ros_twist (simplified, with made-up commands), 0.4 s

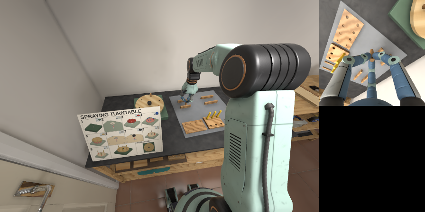R 529 -58 180, 0 -1 -100, 98 17 0, 6, tips 0 -10 146, 9 5 146, -11 6 146. Base. Camera 51 199 692, 66 -10 -74, -14 -99 0

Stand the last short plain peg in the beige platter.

twist: {linear: {x: 0.071, y: 0.229, z: 0.001}, angular: {x: 0.00, y: -0.02, z: 0.00}}
gripper: {position: 0.000}
thumb: {thumb_x: 0.000, thumb_y: 0.000, thumb_z: 0.000}
index: {index_x: 0.000, index_y: 0.000, index_z: 0.000}
middle: {middle_x: 0.000, middle_y: 0.000, middle_z: 0.000}
cmd_vel: {linear: {x: 0.000, y: 0.000}, angular: {z: 0.000}}
